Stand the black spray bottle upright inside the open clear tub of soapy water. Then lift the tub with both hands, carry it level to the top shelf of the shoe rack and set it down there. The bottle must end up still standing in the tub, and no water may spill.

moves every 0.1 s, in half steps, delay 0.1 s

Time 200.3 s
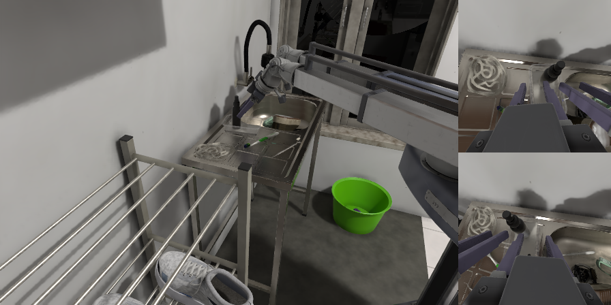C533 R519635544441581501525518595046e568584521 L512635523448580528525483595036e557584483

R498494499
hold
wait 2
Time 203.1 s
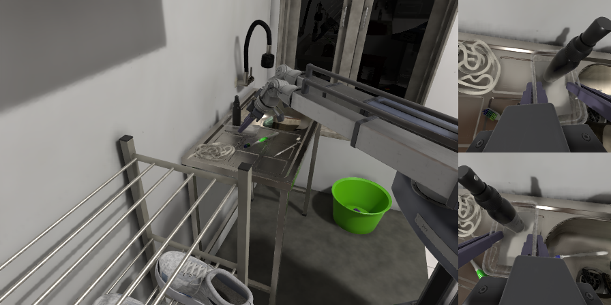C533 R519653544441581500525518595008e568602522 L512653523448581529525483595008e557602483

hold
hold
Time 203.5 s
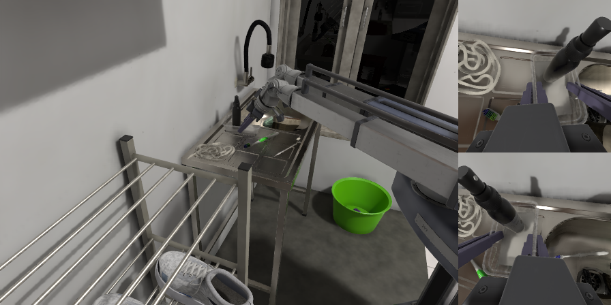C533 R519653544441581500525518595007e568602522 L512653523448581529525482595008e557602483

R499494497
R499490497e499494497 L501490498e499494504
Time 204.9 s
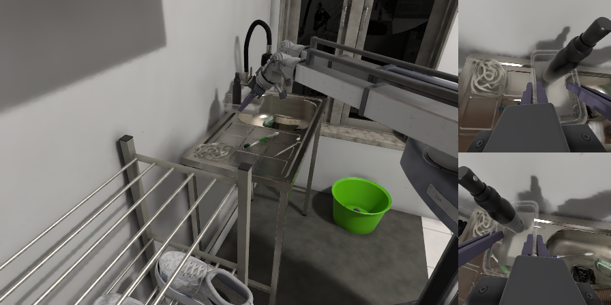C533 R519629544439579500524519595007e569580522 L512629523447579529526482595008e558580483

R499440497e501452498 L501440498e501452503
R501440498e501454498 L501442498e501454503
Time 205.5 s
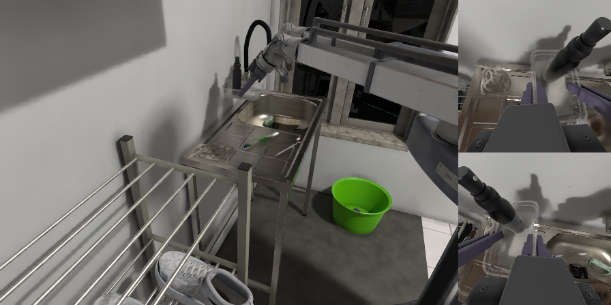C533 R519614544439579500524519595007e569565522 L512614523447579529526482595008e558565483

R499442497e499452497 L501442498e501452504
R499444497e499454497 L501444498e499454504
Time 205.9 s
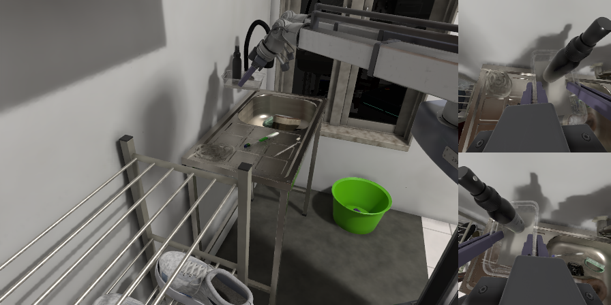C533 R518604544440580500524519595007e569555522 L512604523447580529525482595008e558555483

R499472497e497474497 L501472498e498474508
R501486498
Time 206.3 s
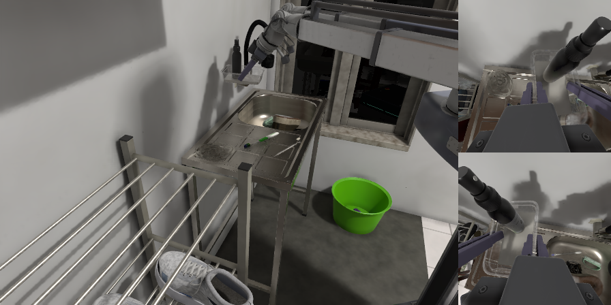C533 R519600544441581500525519595007e568549522 L512600523448581529525482595008e557549483

R497496489 L497496489
R493494477 L494496477
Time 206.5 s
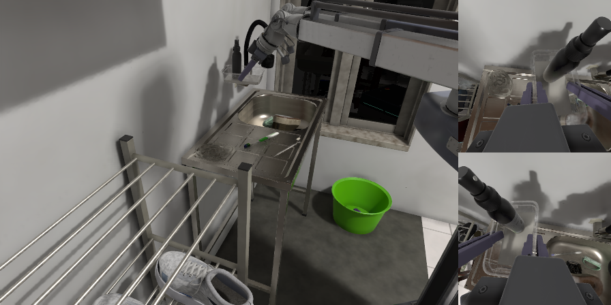C533 R519600544441580500525519595007e568549522 L512600523448581529525482595008e557549483

R486494456503502499500 L488496459
R483494440 L482496442500502500500
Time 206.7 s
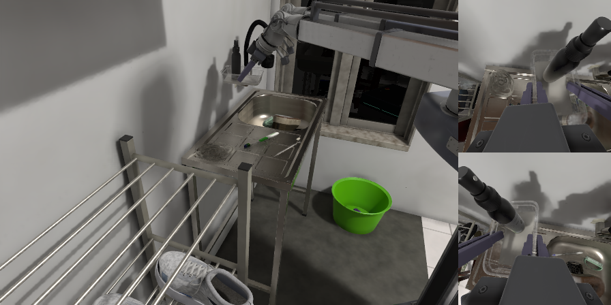C533 R518600541441580500525519595007e568549520 L511600521448581529525482595008e557549481

R478494422502504501500 L477496424
R474496408 L473496410500502500500
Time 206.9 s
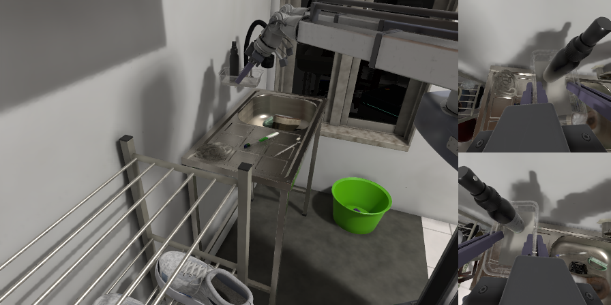C533 R516600535441581500526518595007e566549515 L509600514449581529526482595008e555549476

R471496399502502501500 L472496399
R468496394502502501500 L470496394500502500500
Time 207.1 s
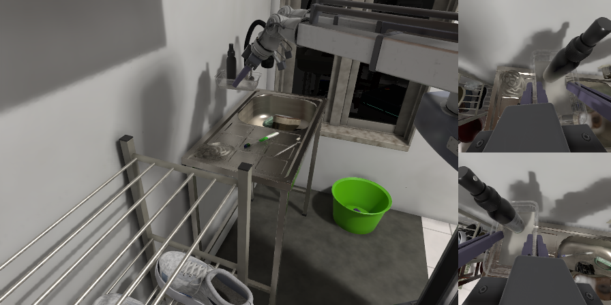C533 R513600526441581501527518595007e565549507 L506600505449581530527482595008e553549468

R469494392 L468496394
R470496394502504501500 L470496394498502499500
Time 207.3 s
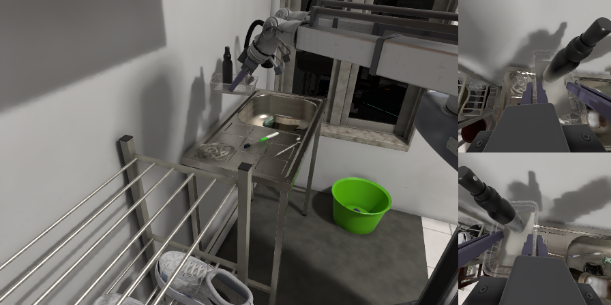C533 R510600515441580502527518594007e563549497 L503600495449580530527482594008e551549458

R469496392 L468498394498502499500
R469496392 L468498394498504499500
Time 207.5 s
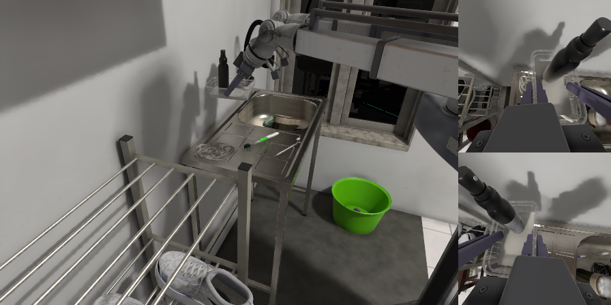C533 R507600505441581503528518594007e561549487 L499600484449581531528482594008e548549448

R469496392502502501500 L468496394
R470496392 L470496394
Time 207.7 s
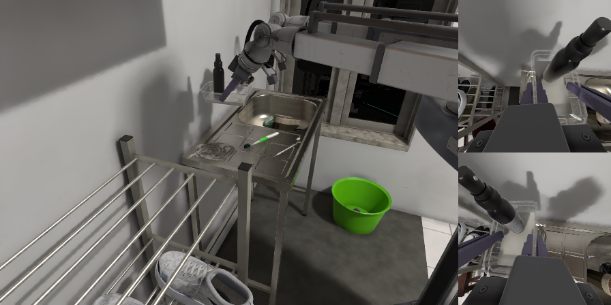C533 R504600497441581503529518594007e559549477 L497600476450581531529482594008e545549438

R469496392500502500500 L469498392500502500500
R470498392500502500500 L470498394
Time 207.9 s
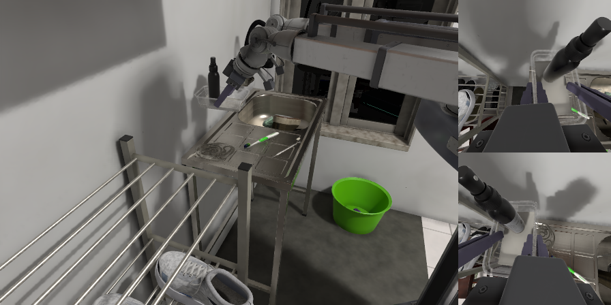C533 R500599484441581504530517594007e557549467 L493599463450581531530482594008e543549428

R469498392500504500500 L468498394499502502500
R470496392 L468498394499502502500
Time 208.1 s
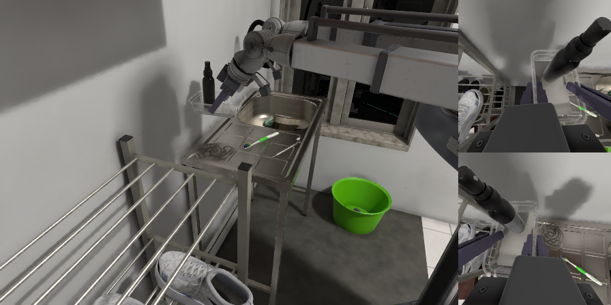C533 R497600473441581504531518593007e555549458 L489600452451581532531482593008e540549418

R469496392502502501500 L468498394
R469496392502502501500 L469496392497502501500
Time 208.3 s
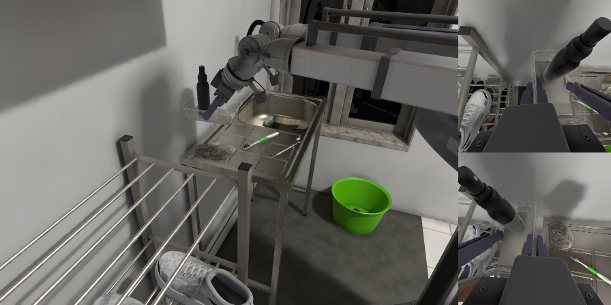C533 R494600462441581505532518593007e554549449 L486600442451581533532482593008e538549409

R469496392500502500500 L470498394
R470498392500502500500 L470498394500502500500
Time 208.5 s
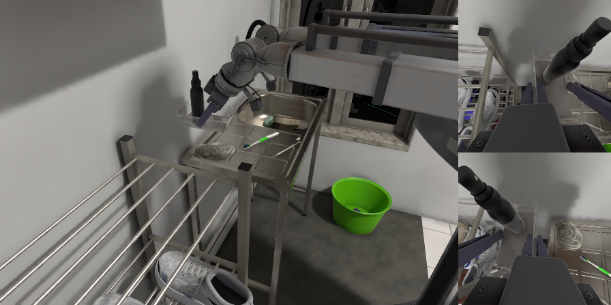C533 R491599452441580506533517593007e551549440 L483599431451581533533482593008e535549399

R470498392500502500500 L470498394500502500500
R469498392500502500500 L468498394500502500500
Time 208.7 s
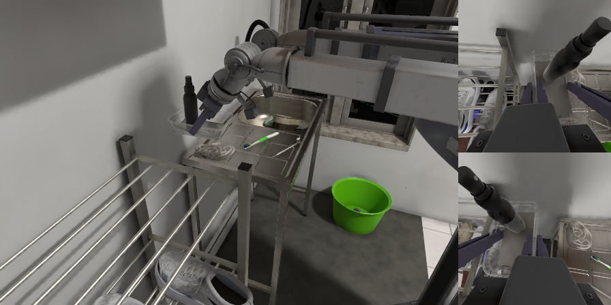C533 R488599441441581506534518593007e549549431 L479600421451581533533482593008e533549390

R469496392500502500500 L469498392
R469496392500502500500 L468498394499502502500
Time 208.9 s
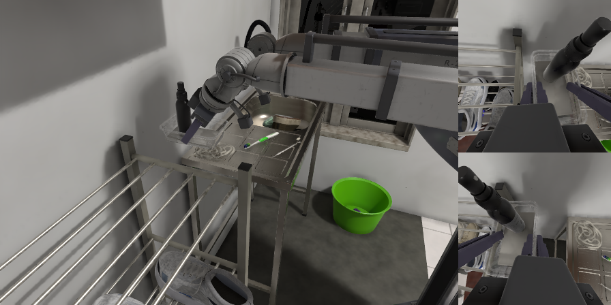C533 R485599430441581506534518592007e547549423 L476600410452581534534482592008e530549380

R469498392500502500500 L470498392
R469498392500502500500 L469498392498502499500
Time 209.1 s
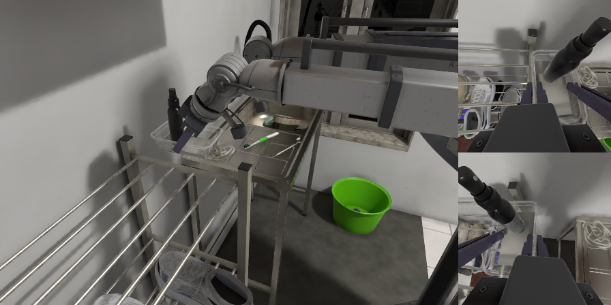C533 R481599420441580507535518592007e544549414 L473599400452581534535482592008e527549371

R470498394 L470498394498502499500
R470498394500502500500 L470498394500502500500
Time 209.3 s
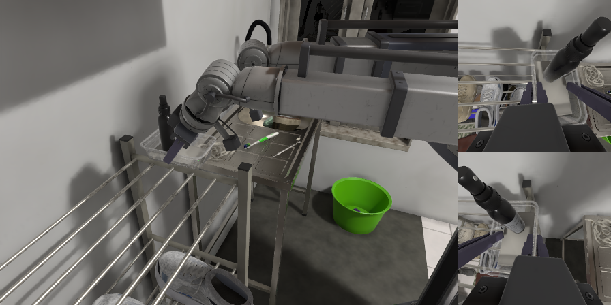C533 R478599409441581507536518592007e541549406 L469600389452581535536482592008e524549362

R471498397502502501500 L471498399499502502500
R472496401502502501500 L471498403499502502500
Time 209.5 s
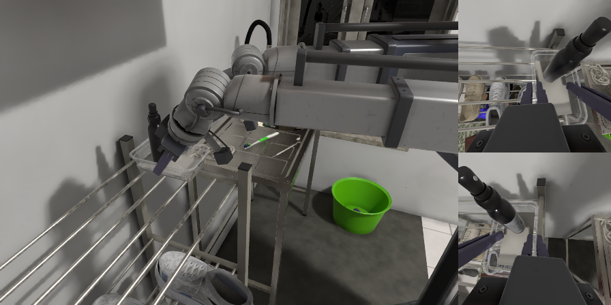C533 R475599399441581508537518591007e538549397 L466599379452581535537482591008e521549353

R475498411500502500500 L475498411
R478498422 L478498422500502500500
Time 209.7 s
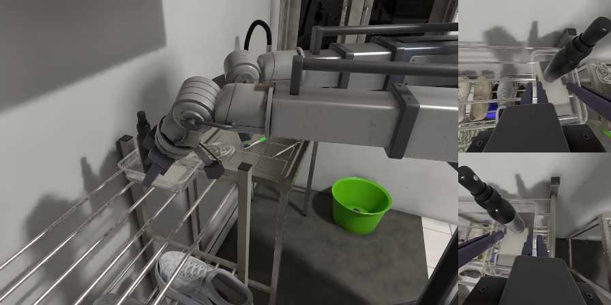C533 R472599389441580509538517591007e535549389 L463599369452581535538482591008e518549344

R482498438 L483498438
R486498452 L488498452
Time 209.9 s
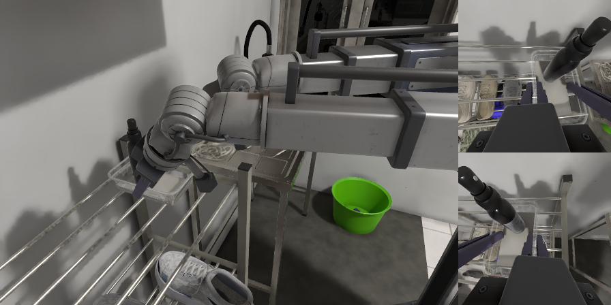C533 R470599381441580509538518591007e532549382 L461599362453581536538482591008e516549337

R493498469500502500500 L493498469
R495498482 L497498482
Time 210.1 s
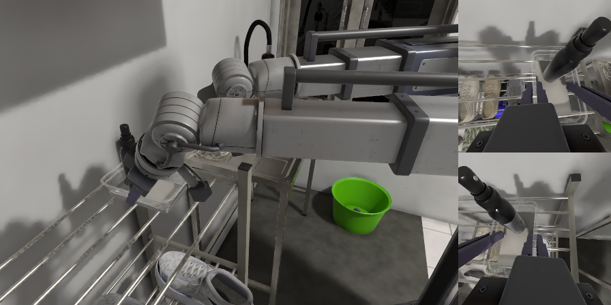C533 R468599377441581509538518591007e530549378 L459599357453581536538482591008e514549333

R498498493 L500498494
hold
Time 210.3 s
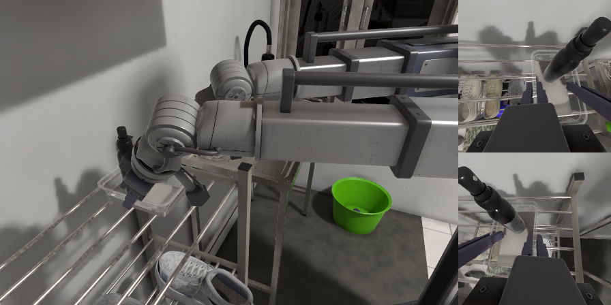C533 R468599375441581509539518590007e529549376 L459599356453581536538482591008e513549331

hold
R502498501
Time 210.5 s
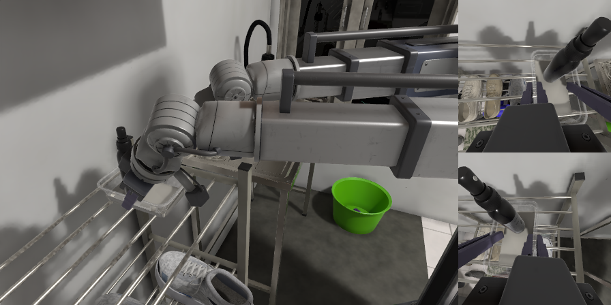C533 R468599375441581509539518590007e529549375 L459600356453581536538482591008e513549331

R502508501e500510500 L504508501e503510503
R502524501e500526500 L504524501e501526503
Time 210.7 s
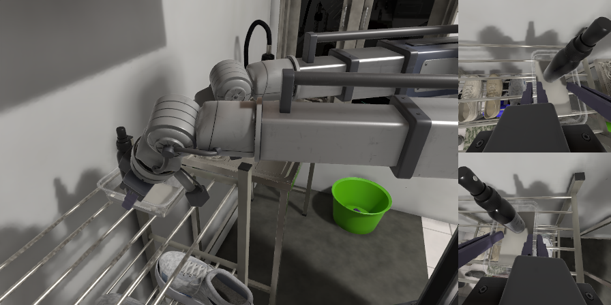C533 R468599375441581509539518590007e529549375 L459600356453581536538482591008e513549331

R501538503e498540499 L501538503e501540503
R499538502e498540499 L501538503e501540504
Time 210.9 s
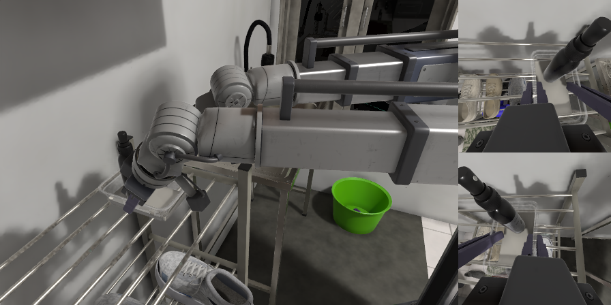C533 R468603375441581509539518590007e529551375 L459603355453581536538482591008e513551331

R499526502e498528499 L501526503e501528504
hold
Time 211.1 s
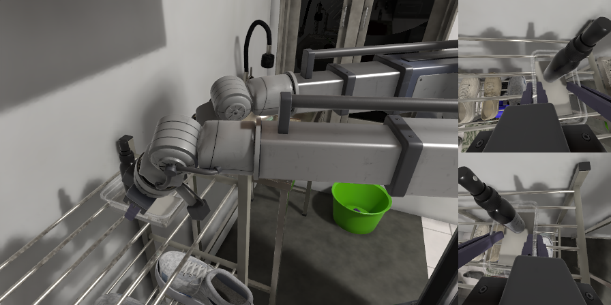C533 R468607375441580509539518590007e529555375 L459607356453581536538482591008e513555331

hold
hold
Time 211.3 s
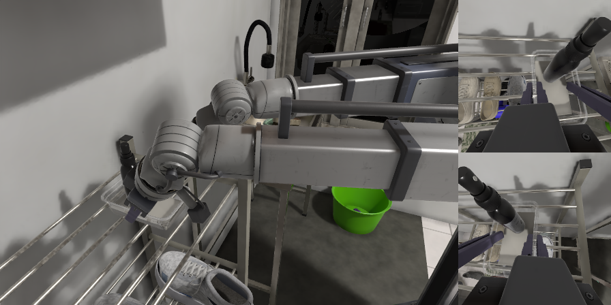C533 R468607375441580509538518590007e529557375 L459607356453580536538482591008e513557331

hold
hold
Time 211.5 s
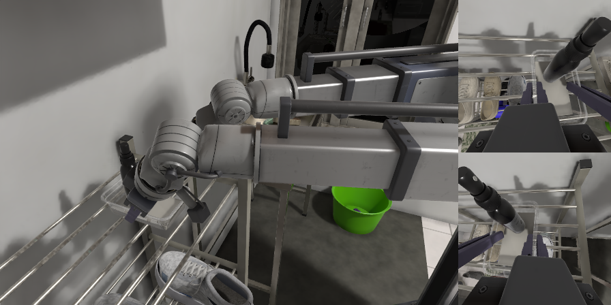C533 R468607375441580509539518590007e529557375 L459607356453581536538482591008e513557331

hold
hold
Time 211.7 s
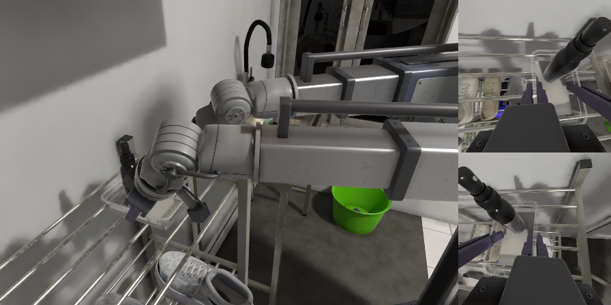C533 R468607375441580509539518590007e529557375 L459607356453581536538482591008e513557331

L504500501
hold
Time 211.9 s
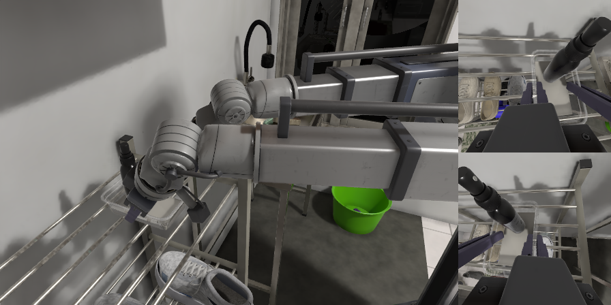C533 R468607375441580509539518590007e529557375 L459607356453581536538482591008e513557331

hold
R501498503502500501522 L504500501499500502521
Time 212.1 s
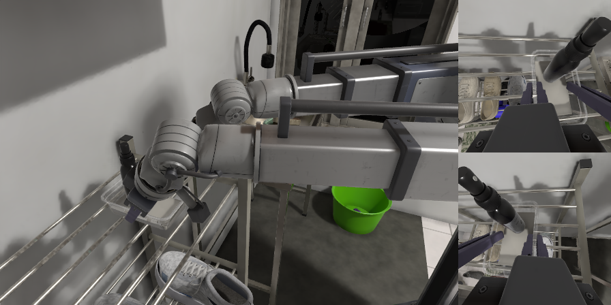C533 R468607375441581509538518590007e529557375 L459607356453581536538482591008e513557331

hold
hold
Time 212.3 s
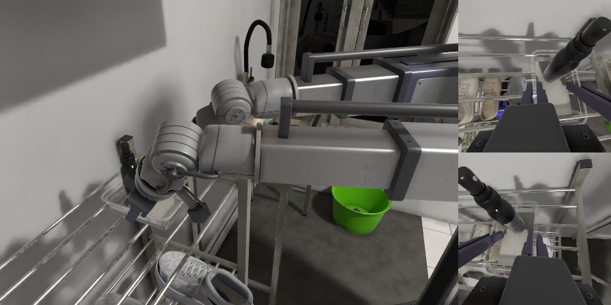C533 R468607375441580509538518591007e529557375 L459607356452580536538482591008e513557331

L501500503498500499500
L500498500
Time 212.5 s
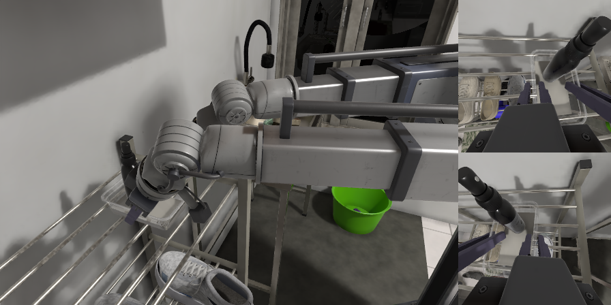C533 R468607375441580509538518591018e530557375 L459608356453580536538482591022e514557331

R502498501
R502494501502500501500 L503494499501500503500
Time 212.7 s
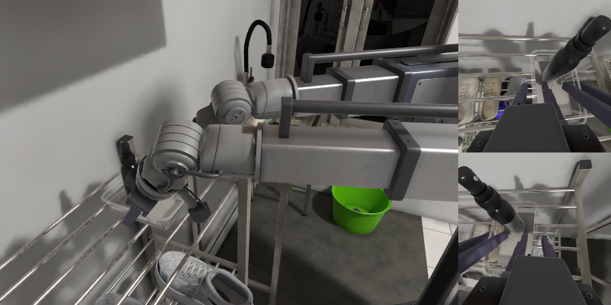C533 R468607375441580509538518591029e529557375 L459608356453581535538483591029e513557331

R504488501504502508500 L501486498504498508500
R506476500506502514500 L504476495506498514500
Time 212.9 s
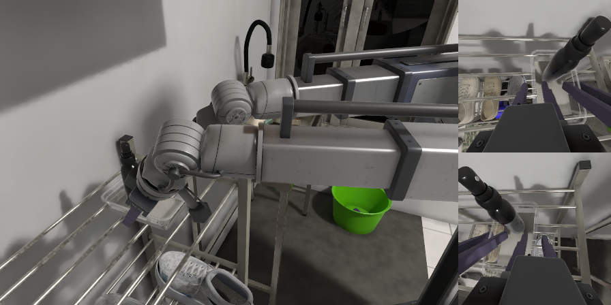C533 R468607375441580510538517591029e530557375 L459607356452580536538483591029e514557331

R511462499509504524500 L509464492510496522500
R523454493511506526500 L521454486511494526500
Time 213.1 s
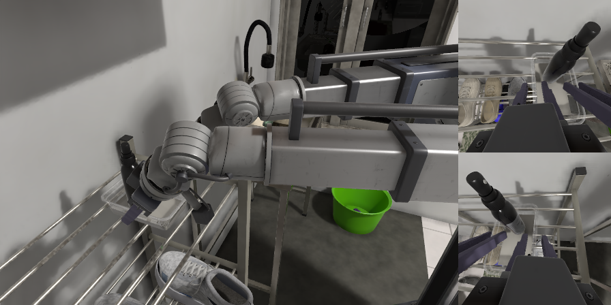C533 R469605375436576512538517591029e532557374 L459605355447576537539483591029e516557330

R544454478511506526500 L545454476511494526500
R566460462509504519500 L569460467508496521500
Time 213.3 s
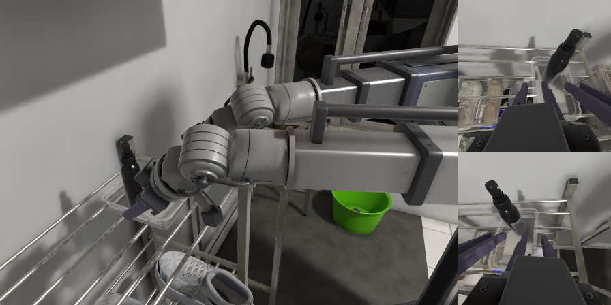C533 R470601375431570516538518591029e538557372 L460602354441571539538482591029e522557328

R579472449506502514500 L583472461506498514500
R582482446503500509500 L590482461503498509500
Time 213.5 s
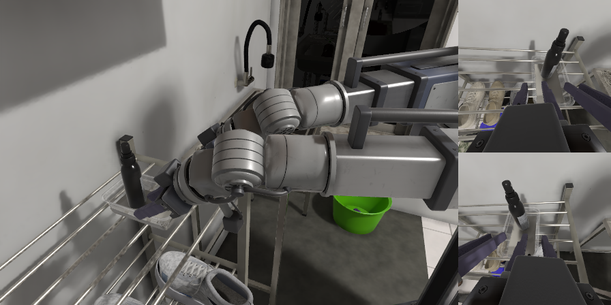C533 R478597370425564520538517591029e546557368 L469597350434564540538483591029e533557325

R582488444503500505500 L590488459503498505500
R580490445503502505500 L587488462503500505500
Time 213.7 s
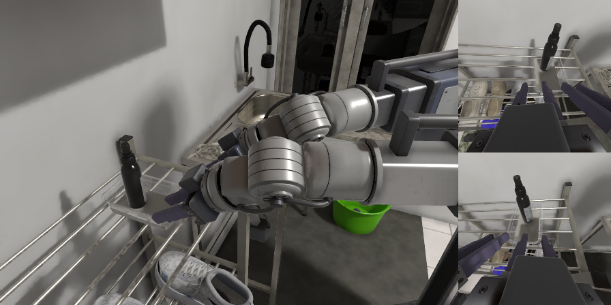C533 R487595364423561520538517591029e555557364 L478596346432561540538483591029e543557321

R572490451 L578490465503500505500
R558494461501500503500 L565492472
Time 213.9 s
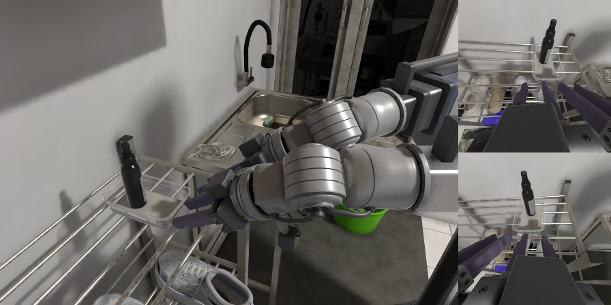C533 R495594359423560521539517591029e563557359 L487595342431560541539483591029e553557318

R539494474499500502500 L546494481
R521496486 L524496489
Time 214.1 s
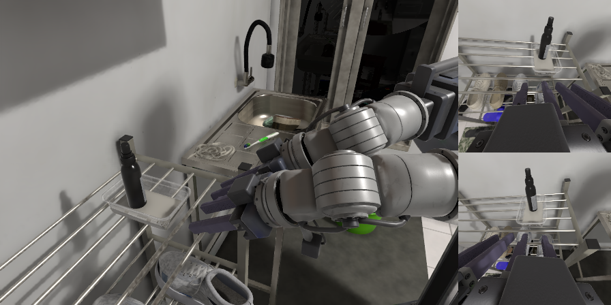C533 R500594355422559522538517591029e569557356 L493594339430559541538482591029e560557315

R508498494500500500500 L509498497500500500500
hold
